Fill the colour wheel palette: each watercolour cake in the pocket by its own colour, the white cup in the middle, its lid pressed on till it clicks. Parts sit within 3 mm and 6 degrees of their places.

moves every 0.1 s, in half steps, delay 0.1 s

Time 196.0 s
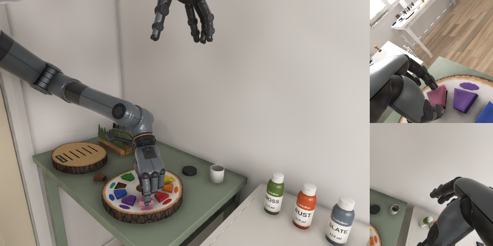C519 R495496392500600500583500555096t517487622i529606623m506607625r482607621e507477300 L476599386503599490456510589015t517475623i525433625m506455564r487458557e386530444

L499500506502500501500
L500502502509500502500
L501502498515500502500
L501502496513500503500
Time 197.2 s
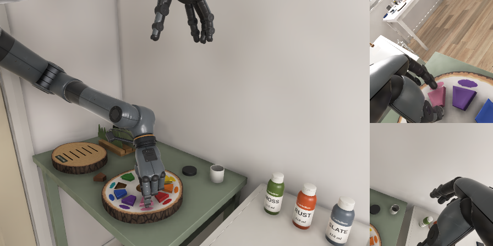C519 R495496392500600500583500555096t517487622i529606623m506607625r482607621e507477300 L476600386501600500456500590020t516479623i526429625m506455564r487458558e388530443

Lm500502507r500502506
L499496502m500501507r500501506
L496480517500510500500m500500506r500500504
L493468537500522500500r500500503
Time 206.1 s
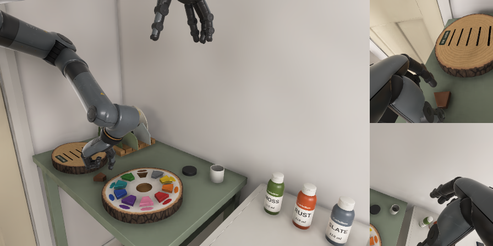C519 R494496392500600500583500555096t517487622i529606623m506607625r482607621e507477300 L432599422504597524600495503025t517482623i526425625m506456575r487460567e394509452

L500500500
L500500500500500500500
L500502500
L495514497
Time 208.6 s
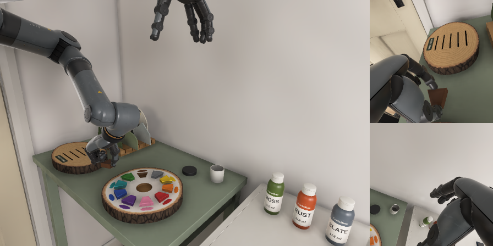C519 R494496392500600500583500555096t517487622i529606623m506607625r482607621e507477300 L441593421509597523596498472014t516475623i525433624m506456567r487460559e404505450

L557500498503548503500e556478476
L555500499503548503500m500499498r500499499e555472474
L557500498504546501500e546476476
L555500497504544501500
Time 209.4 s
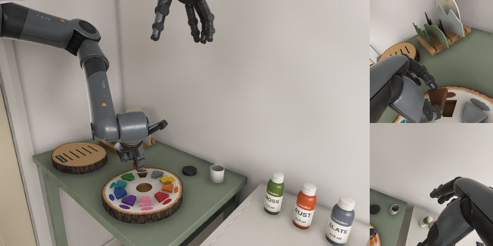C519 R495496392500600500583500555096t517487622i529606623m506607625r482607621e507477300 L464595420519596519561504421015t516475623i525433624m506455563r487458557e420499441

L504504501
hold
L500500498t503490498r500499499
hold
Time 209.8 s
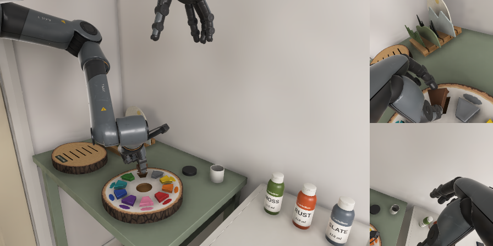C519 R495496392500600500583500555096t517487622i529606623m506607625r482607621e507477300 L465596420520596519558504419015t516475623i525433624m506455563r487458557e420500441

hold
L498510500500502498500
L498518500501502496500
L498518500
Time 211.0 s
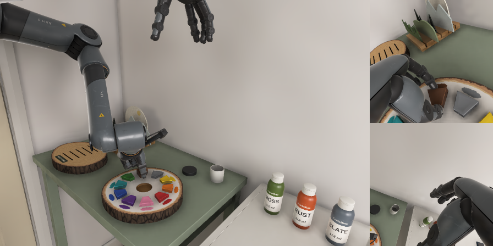C519 R495496392500600500583500555096t517487622i529606623m506607625r482607621e507477300 L465600420523596515558499418015t517475623i525433624m506455563r486457556e418501442

L499502502493500498500t501492499i499508498
Lt501497500i500503500
L500498500t500501500i500499500
Li500499500
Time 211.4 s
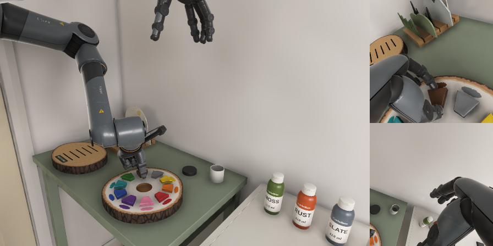C519 R495496392500600500583500555096t517487622i529606623m506607625r482607621e507477300 L465601420524596510557494418016t516476624i525432625m506455563r486457556e417501443

Lt500502500i500498500
Lt500502500i500498500
Lt500504500i500496500
Lt500504500m500501505r500502504
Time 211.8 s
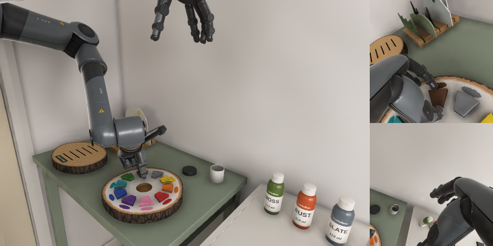C519 R495496392500600500583500555096t517487622i529606623m506607625r482607621e507477300 L465601420524596510558494418019t516478623i526429625m506455563r486457556e417501443

Lm500500506r500501505
Li500499500m500500506r500501505
Rm500493500r500499500 Li500499500m500500506r500501506
Rm500467495r502480501 Lm500501505
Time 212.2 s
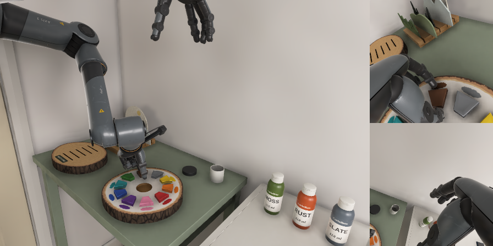C519 R495496392500600500583500555096t517487622i529606623m506607625r482607621e507477300 L465601420524596511558494418024t516481623i526426625m506455570r487458561e417501443

Rm500445474r504449488 Lm500501504r500501504
Ri500499500m500450458r505438458
Rm500473462r503459449 Lm500500501
Rm500492479r500486462
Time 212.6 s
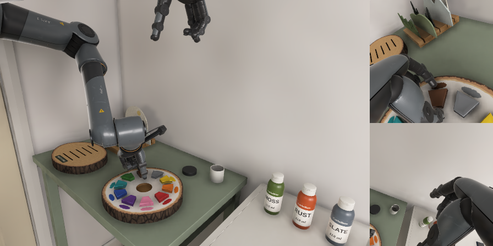C519 R495496392500600500583500555073t517487622i529605624m506548591r487545594e507477300 L465601420524596511558494418024t516481623i526426625m506457575r487460566e417501443

Rm500497492
Rm500499495r500500495
Rt500501500i500499500 L500494500
Ri500499501 L499462502498500500500
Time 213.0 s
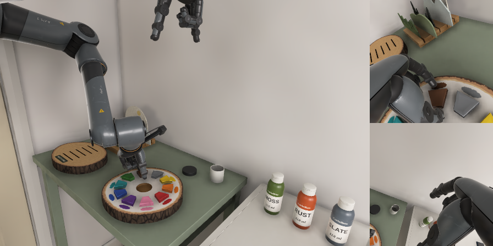C519 R495496392500600500583500555071t517487622i529605624m506543576r487540568e507477300 L465601420524596511558494418024t516481623i526426625m506456575r487460566e417501443

R502506501t500502501i500499501r500500499 L495430505498496500500
R514534515 L482416521499482502500
R528568528500498500500t500503501i500496501 L470416538498468507500
R538594538500496500500t500508502i499491502m500500499r500500499 L461438551494458510500
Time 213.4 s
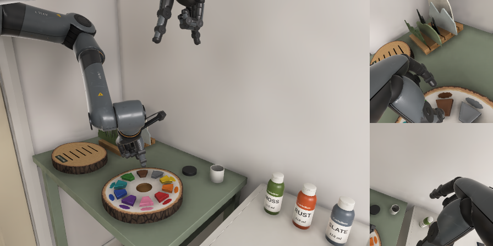C519 R497500394500600500583500555068t517489622i529604624m506543575r487540567e507480300 L462586423522597511565494424024t516481623i526426625m506456575r487460566e411490449

R544602543500496500500t500503501i500497500r500501500 L456464556492452510500
R544608545t500505501i500495501 L453474559492448510500
R542608543502496500500t500516503i499484502m500500497r500500498e497556513 L453478559492450510500
R541606541502496500500t500501500i500497500m500500501r500499500 L451478559492450508500
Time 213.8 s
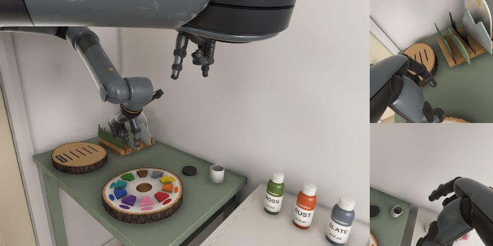C519 R506523404500600499582501557057t517496624i528596626m506543574r487541566e507490303 L453577435512599512587495451024t516481623i526426625m506456575r487460566e400485454

R543608541502496500500t500499500m500500501 L451478559492450508500
R545608542t500510500i500492500m500500499r500500499 L453478559489450507500
R544608545502498500500t500499499i500501499m500501500r500500501 L453478561489450505500
R544606545502496500500t500503498i500501499 L455480559491452504500
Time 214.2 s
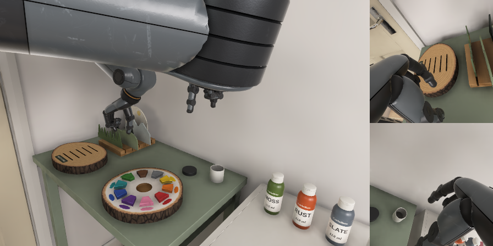C519 R515546413499600500580501560044t517505626i527587627m506543573r487540565e505500309 L442573448503600507599498487024t516481623i526426625m506456575r487460566e389482457

R544608543t500501498i501503499r500500501 L456480554490456502500e456482505
R543608541501496498500t500501499i500498499m500500501 L464482546492464502500e464484503
R541608539t500502500i500497500 L473486533494472501500e478490501
R535608535502498500500t500503500i500496500 L486494518496484501500
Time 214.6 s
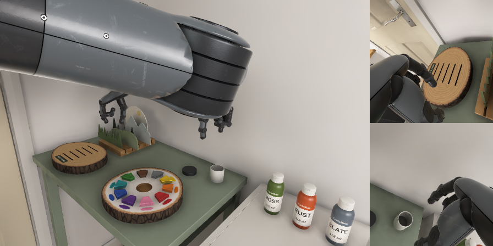C519 R524569422500600499578501562045t517505624i527588625m506544575r487540567e499509319 L433569459501600501598499518024t516481623i526426625m506456575r487460566e381479457

R528606528502498500500t500506500i500494500m500500499
R518590516t501518499i499482499m500500497r500500498 L500500500
R510568506t500501500i500499500m500499500r500501500
R502536501m500500501r500500501
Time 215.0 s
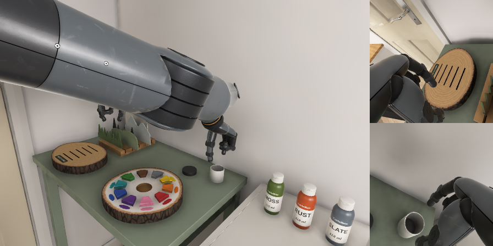C519 R530590427499600499578501563028t518516624i526576625m506544573r487540566e492516328 L432568460500600500598500522024t516481623i526426625m506456575r487460566e380479457

Rt499492500
hold
hold
R503514505
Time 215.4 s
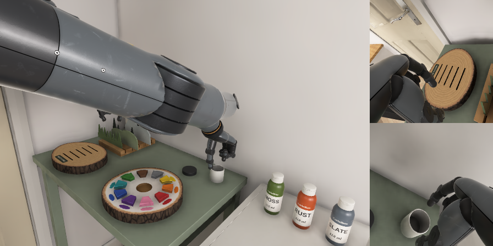C519 R530593427500600500578500563039t517509624i527584625m506544575r487540567e491516329 L432568460500600500598500522024t516481623i526426625m506456575r487460566e380479457

R504528509
R501532506
R500530502
R502522500
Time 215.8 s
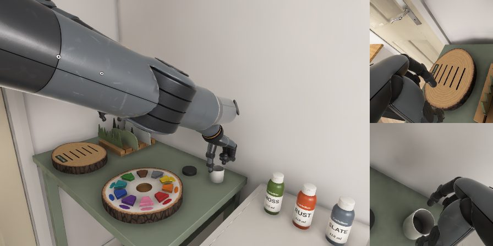C519 R530599428500600500578500563039t517509624i527584625m506544575r487540567e487518333 L432568460500600500598500522024t516481623i526426625m506456575r487460566e380479457

R500514500t500503500i500498500
R500506500t500505500i500496500
R500504500i500495500
Rt500503500i500495500
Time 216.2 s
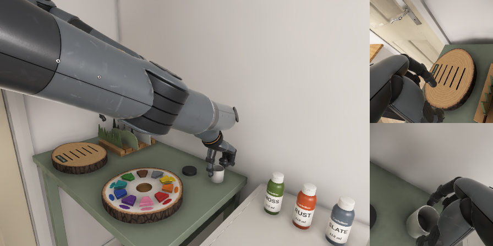C519 R530601429500600500578500563034t517512624i527581625m506544575r487540567e486519335 L432568460500600500598500522024t516481623i526426625m506456575r487460566e380479457

Rt500502500i500495500
Rt500502500i500495500
Rt500503500i500495500
Rt500501500i500498500
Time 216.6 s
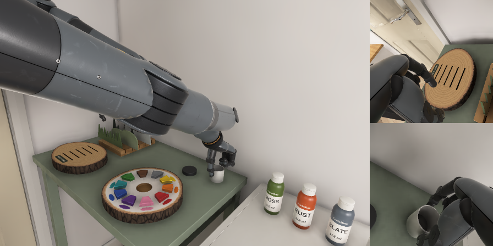C519 R530602429500600500578500563030t517514624i526576625m506544575r487540567e486519335 L432568460500600500598500522024t516481623i526426625m506456575r487460566e380479457

Rt500505499i499495499m500500499r500500499
Rt501510499i500491498m500500497r500500497
Rt501512499i499489498
R498494500m500500497r500500497
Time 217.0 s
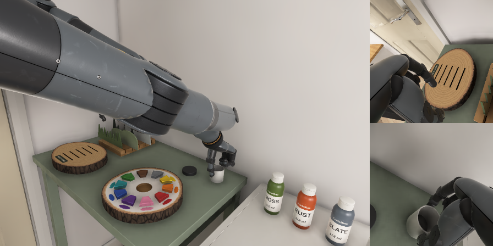C519 R531602429500600500578500563028t516515623i526574625m506544573r487540565e486519335 L432568460500600500598500522024t516481623i526426625m506456575r487460566e380479457

R493466498t502513499i499488498m500500497r500500497
R482440492m500500497r500500497e538490454
R454438478501500498500t502512498m500500497r500500497
R423452465503500497500
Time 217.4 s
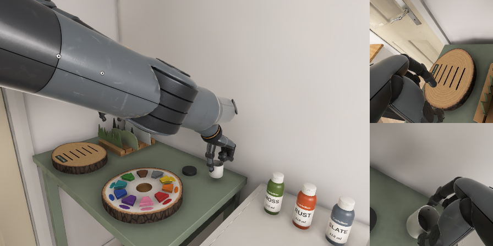C519 R528593428500600500578499563027t516516624i526574625m506544569r487540561e493517326 L432568460500600500598500522024t516481623i526426625m506456575r487460566e380479457

R403474456503500497500i499487497m500500497r500500497
R396490455e516510447
R394498456502500500500m500500497r500501498
R397502457501500498500
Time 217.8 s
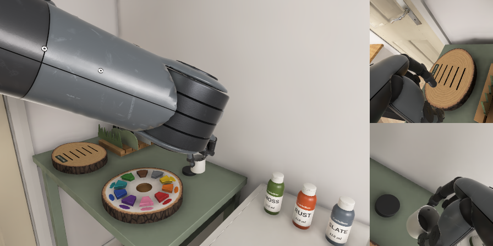C519 R507588419503600503578496563027t516516623i526574625m506544566r487540558e498518313 L432568460500600500598500522024t516481623i526426625m506456575r487460566e380479457

R396502455501500498500
R396500455501500498500t503513499i499488498m500501499r500501499
R401502458501500498500e502496500
R408502463501500498500e507474519
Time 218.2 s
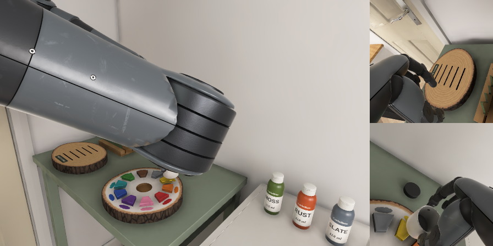C519 R485588409505600506578492563027t516516624i526574625m506545564r487542557e498520310 L432568460500600500598500522024t516481623i526426625m506456575r487460566e380479457

R429506470502500500500e507470527
R450510479502500500500e502480524
R472508488e500488516
hold
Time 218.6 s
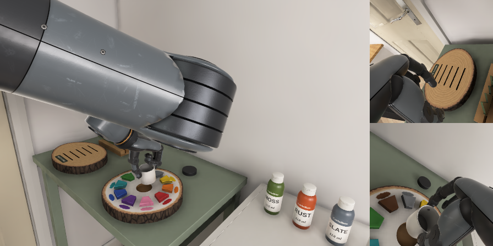C519 R472590404507599508577490562028t516516624i526574625m506545564r487542557e499515315 L432568460500600500598500522024t516481623i526426625m506456575r487460566e380479457

hold
R500498500498500500500
hold
hold
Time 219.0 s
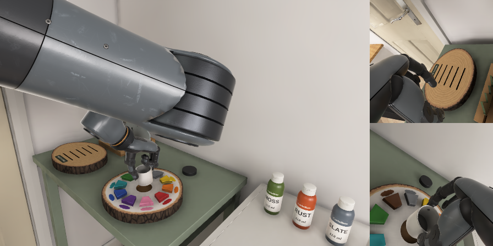C519 R471590403506600507577491563028t516516624i526574625m506545564r487542557e499514315 L432568460500600500598500522024t516481623i526426625m506456575r487460566e380479457

R502516500500500502500
R502530500501500504500
R502526500
R500514500e499496506
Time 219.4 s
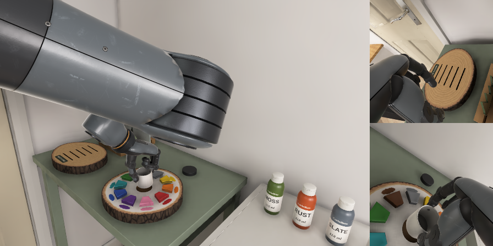C519 R471594404505600507578492563028t516516624i526574625m506545564r487542557e498516315 L432568460500600500598500522024t516481623i526426625m506456575r487460566e380479457

R498506499e503486512
R498502499e502486510
R495502497499500502500e501492506
R497502495497500503500
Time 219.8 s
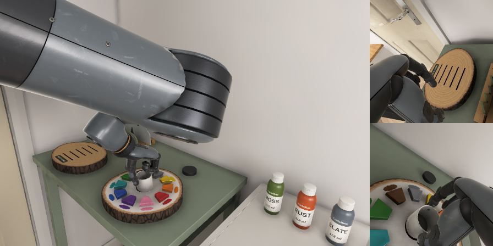C519 R471595403504600507578492562028t516516624i526574625m506545564r487542557e499514317 L432568460500600500598500522024t516481623i526426625m506456575r487460566e380479457

R501504498493500506500
R505504503490500509500
R503506505490500509500
R501506506495500505500
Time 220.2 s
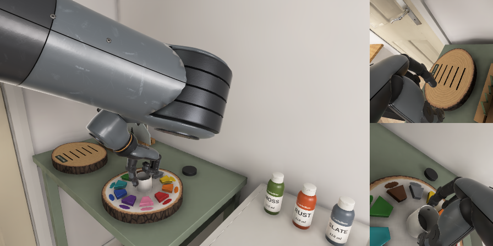C519 R471596403500600502578499563027t517516624i526574625m506545564r487542557e498513317 L432568460500600500598500522024t516481623i526426625m506456575r487460566e380479457

R500504502499500502500
R502502500t502509499i499490498r500501500
Rt501503500i500497500
Rt500499500i500501500r500499500
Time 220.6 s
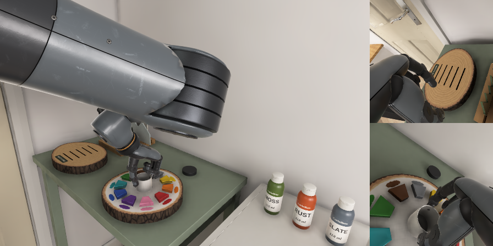C519 R471597404498600500578502563028t517516624i526574625m506545564r486542557e498514318 L432568460500600500598500522024t516481623i526426625m506456575r487460566e380479457

Rt500499500i500501500r500499500
Rt500499500i500502500
Rt500498500i500502500
Rt500495500i500506500m500500502r500500502
R500498500t500492500i501509500m500499505r500499505
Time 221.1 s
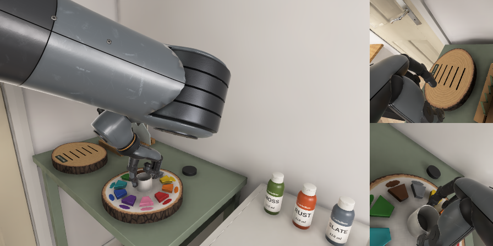C519 R471597404498600500578502563034t516512624i526578625m506545564r487542557e498514318 L432568460500600500598500522024t516481623i526426625m506456575r487460566e380479457

Rt501495500i501507500m500498507r500498506
Rt500498500m500499507r500499506
Rm500500506r500500505
R500480500
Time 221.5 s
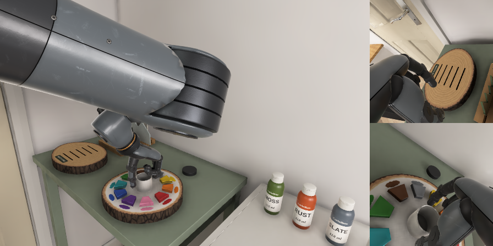C519 R471597404498600500578502563041t517507624i527585625m506544573r487540565e498514318 L432568460500600500598500522024t516481623i526426625m506456575r487460566e380479457

R502446501
R519436520500504500500t500499500i500501500m500500501r500500501
R548454552500508498500
R573478579500508498500
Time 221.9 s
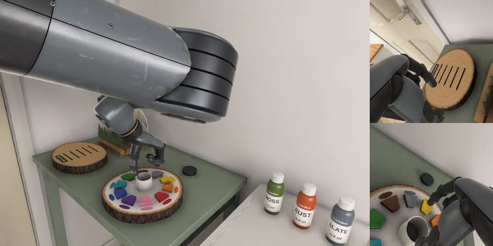C519 R476586409499600500580501560042t516507624i527586625m506544575r487540567e500508320 L432568460500600500598500522024t516481623i526426625m506456575r487460566e380479457

R584492591500506498500
R586502590500506500500e472508552
R584506589502506500500e464512554
R576522576501504498500e457518558
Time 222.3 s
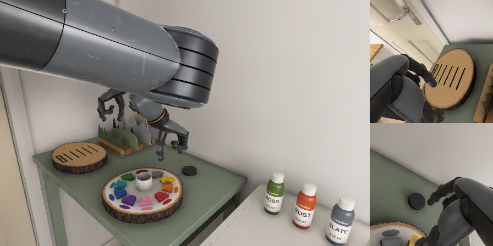C519 R495586428499600499583501556042t516507624i527586625m506544575r487540567e494508331 L432568460500600500598500522024t516481623i526426625m506456575r487460566e380479457

R566546566501502498500
R546562546502502500500
R522564523
R508548506
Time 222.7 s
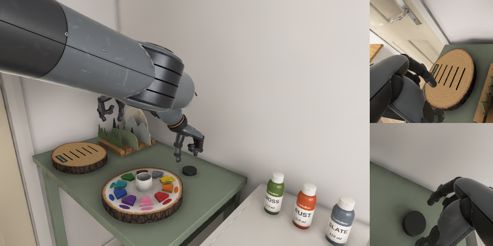C519 R505597439499600499584502555042t516506624i527586625m506544575r487540567e482514342 L432568461500600500598500522024t516481623i526426625m506456575r487460566e380479457

R500524500
R500508498501500498500 L500498498
hold
hold
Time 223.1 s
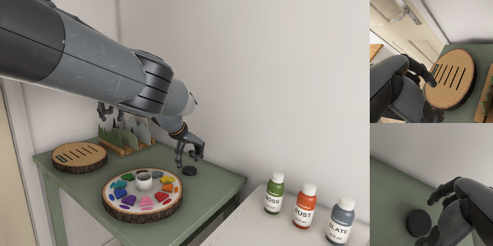C519 R505600439500600500584500555042t516506624i527586625m506544575r487540567e481515343 L432568460500600500598500522024t516481623i526426625m506456575r487460566e380479457

R507510502
R513520503
R509528502
R504530499
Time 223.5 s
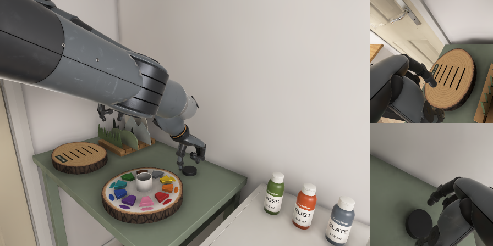C519 R507604439500600500584500555042t516507624i527586625m506544575r487540567e477517345 L432568460500600500598500522024t516481623i526426625m506456575r487460566e380479457

R500524500
R500514500i500498500
R500506500t500502500i499496500
R500504500
